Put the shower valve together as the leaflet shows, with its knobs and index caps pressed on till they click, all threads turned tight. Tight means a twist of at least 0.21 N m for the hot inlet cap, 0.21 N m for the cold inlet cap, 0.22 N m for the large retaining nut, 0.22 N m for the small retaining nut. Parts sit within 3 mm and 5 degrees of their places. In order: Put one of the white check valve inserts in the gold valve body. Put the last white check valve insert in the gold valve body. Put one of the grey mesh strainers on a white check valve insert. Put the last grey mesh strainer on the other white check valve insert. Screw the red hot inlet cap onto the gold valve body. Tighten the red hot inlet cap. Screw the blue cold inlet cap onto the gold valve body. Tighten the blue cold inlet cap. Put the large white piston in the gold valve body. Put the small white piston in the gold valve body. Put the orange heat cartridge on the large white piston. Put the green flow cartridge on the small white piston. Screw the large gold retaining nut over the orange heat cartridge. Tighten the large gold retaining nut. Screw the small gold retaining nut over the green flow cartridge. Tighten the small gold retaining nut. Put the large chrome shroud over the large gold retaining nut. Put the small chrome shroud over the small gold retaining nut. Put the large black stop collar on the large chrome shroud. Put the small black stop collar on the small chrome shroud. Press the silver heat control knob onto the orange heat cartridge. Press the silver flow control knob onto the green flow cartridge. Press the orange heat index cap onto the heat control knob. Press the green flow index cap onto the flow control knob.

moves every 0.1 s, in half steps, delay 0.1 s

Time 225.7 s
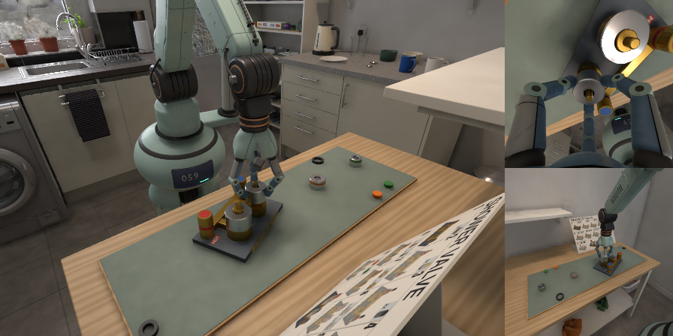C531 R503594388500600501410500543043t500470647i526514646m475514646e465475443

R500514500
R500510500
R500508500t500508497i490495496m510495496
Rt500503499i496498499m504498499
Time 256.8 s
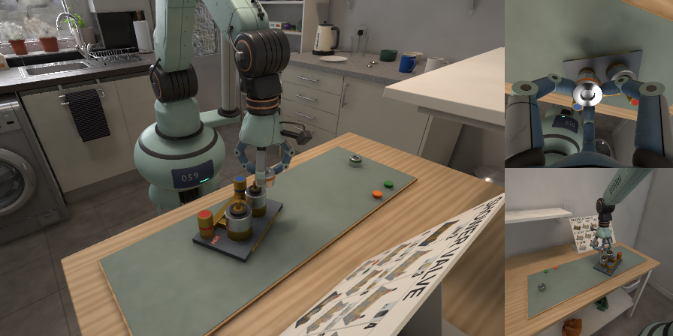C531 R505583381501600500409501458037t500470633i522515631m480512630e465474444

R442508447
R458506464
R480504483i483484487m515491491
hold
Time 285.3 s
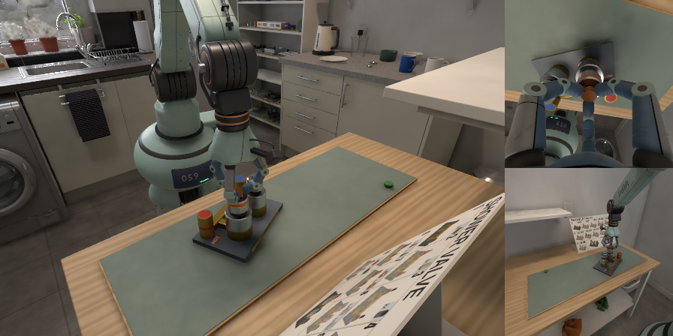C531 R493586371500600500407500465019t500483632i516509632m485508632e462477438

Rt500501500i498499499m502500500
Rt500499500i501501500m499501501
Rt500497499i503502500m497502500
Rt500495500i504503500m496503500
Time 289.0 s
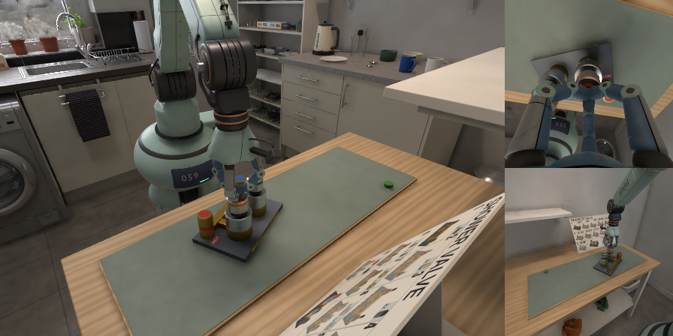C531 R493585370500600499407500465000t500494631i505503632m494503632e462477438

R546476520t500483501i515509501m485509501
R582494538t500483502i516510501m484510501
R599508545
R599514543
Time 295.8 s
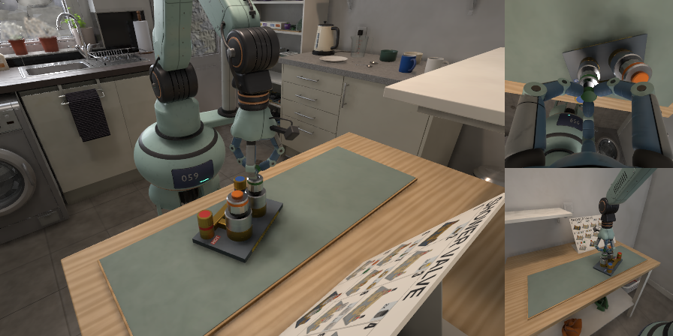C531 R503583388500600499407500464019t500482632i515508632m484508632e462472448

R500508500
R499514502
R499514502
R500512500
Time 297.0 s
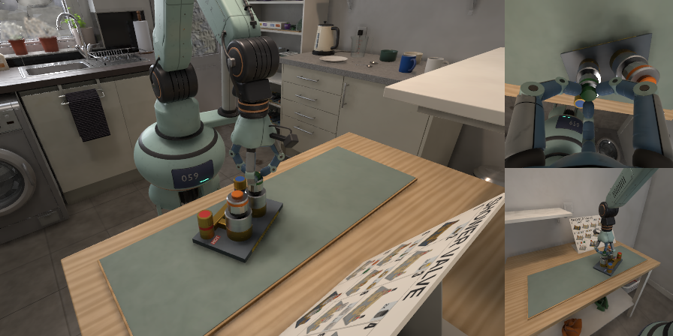C531 R503587388500600499407500465026t500479632i518510632m481510632e463473447

Ri502501500m499501500
Ri501501500
Rm499501500
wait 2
R500488500
R500476500502500501500t500505500i496498500m504498500
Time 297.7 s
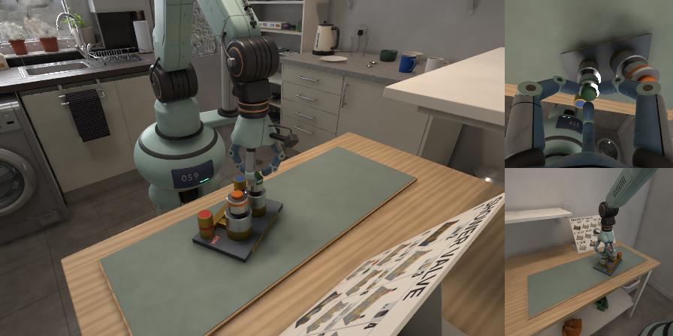C531 R503586388500600499407500465031t500476632i520512632m479511632e463472447

R500480500
Ri496498500
Rt500503500i496498500m504498500
Rt500503500i496498500m504498500
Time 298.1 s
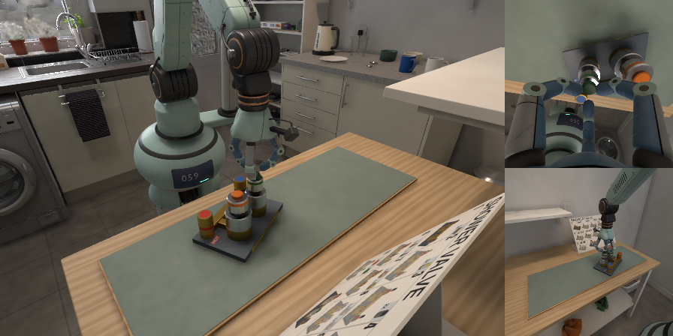C531 R503583388500600500407500465023t500481632i517510632m483510632e462472448

Rt500503500i496498500
Rt500504500i496498500m504498500
Rt500504500i496498500m504498500
Rt500504500i496497500
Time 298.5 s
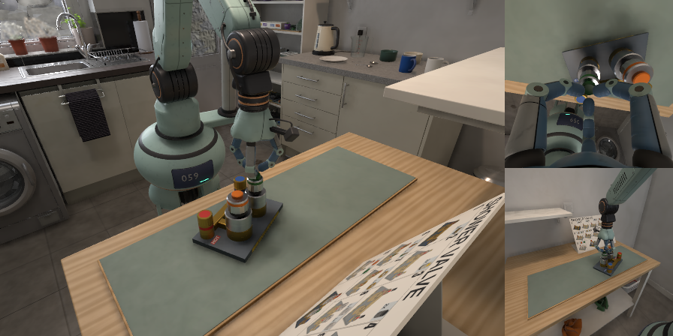C531 R503583388500600500407500465014t500485632i512507632m487507632e462472448

Rt500504500i496497500m504498500
Rt500504500i496497500m504498500
Rt500504500i496498500
Rt500504500i496498500m504498500
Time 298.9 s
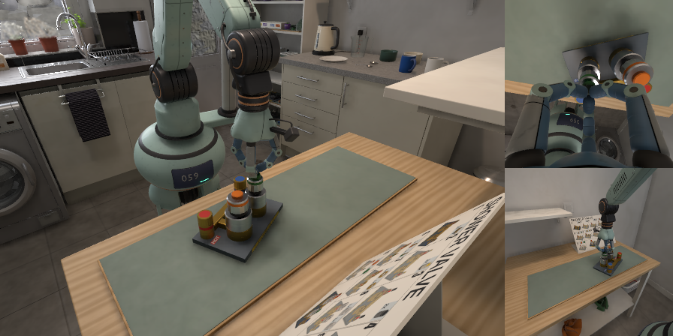C531 R503583388500600500407500465004t500490632i508504633m491505632e462472448

Rt500505500i496498500m504498500
R500502500m504498500
R500506500t500502499i497498498m502499499
R500510500t500503497i495497496m504497497
R500514500
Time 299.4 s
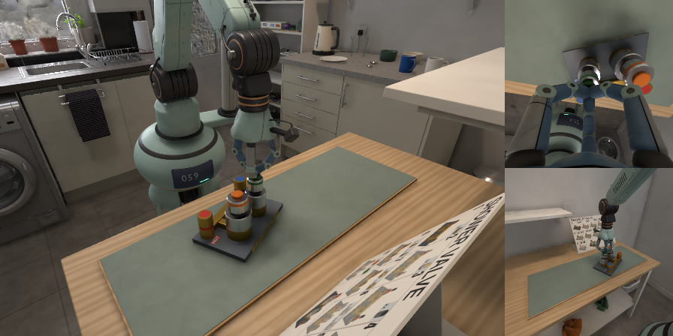C531 R503583388500600500407500465000t500493634i506504634m493504634e462472448

R500516500
R499518502t500506497i492495495m507496496
R499518502t500510494i486492490m513492491
Rt500514490i481489484m518489485
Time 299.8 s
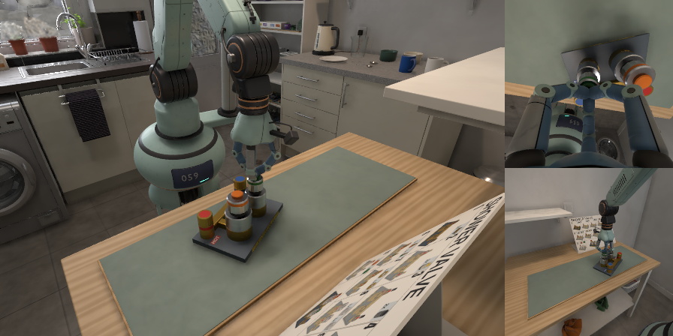C531 R503585388500600499407500465000t500493632i506504632m493504632e463472447

R501518503
hold
hold
R500492504t500510493i485491487m514492488
R500468504t500497498i499499496m501500496
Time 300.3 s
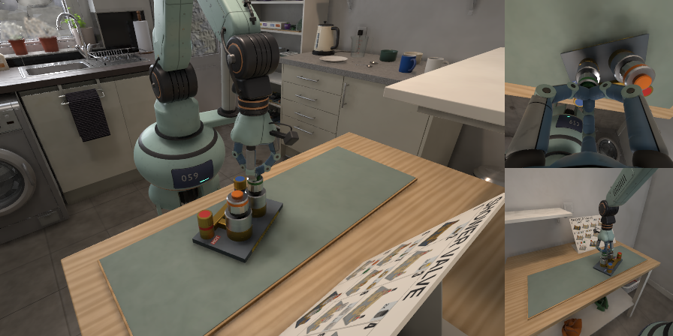C531 R503585388500600499407500465000t500494631i505504632m494503631e463472447

R496440507t500483500i515509500m485509500
R489424517t500478502i520512500m480512501
R475426534t500479504i519511502
R466432552
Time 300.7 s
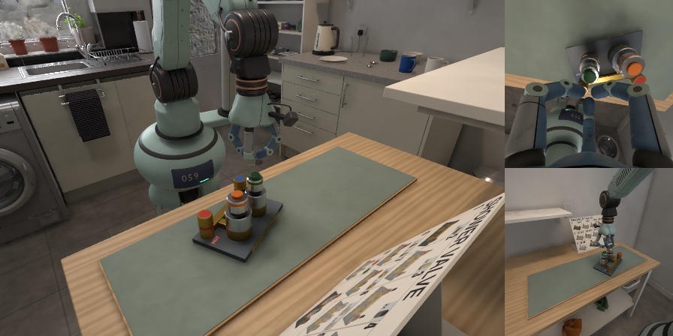C531 R501574390500600500407500465020t500481632i515509631m485509631e459469453

R458446564
R457462565
R468476549t500500499
R480486530t500501498
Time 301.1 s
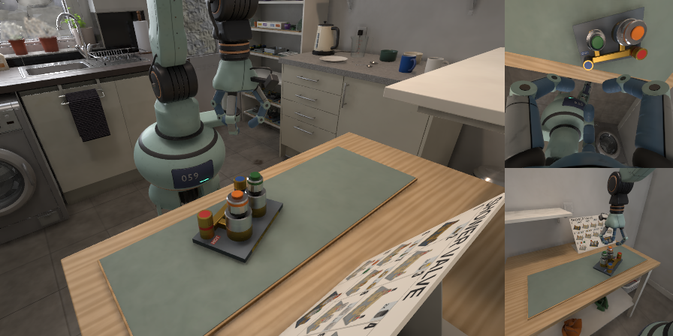C531 R493562403500600499406500465044t500469634i526515632m474515632e448464469

R490494515
Rt500500499
hold
hold
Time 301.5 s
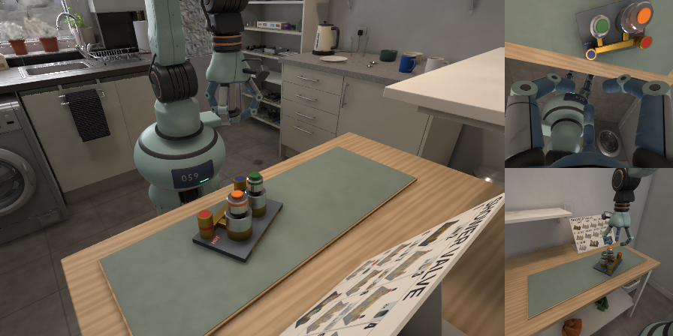C531 R490559407500600500406500465044t500470632i526515632m474515632e445463473

hold
hold
hold
hold
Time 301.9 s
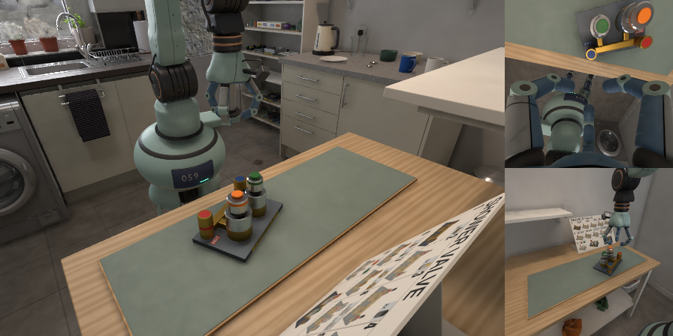C531 R490560407500600500406500465044t500469632i526515632m474515632e445463473

hold
hold
hold
hold
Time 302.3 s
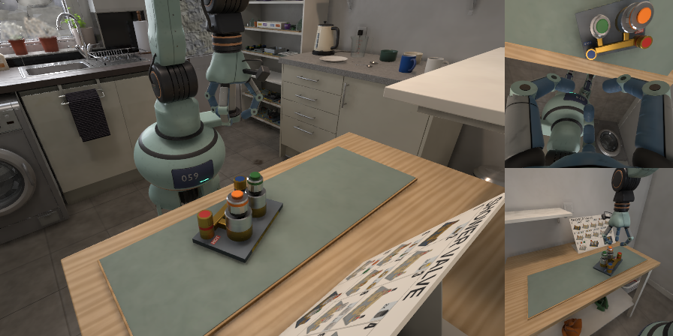C531 R490560407500600500406500465044t500469632i526515632m474515632e445463473

done
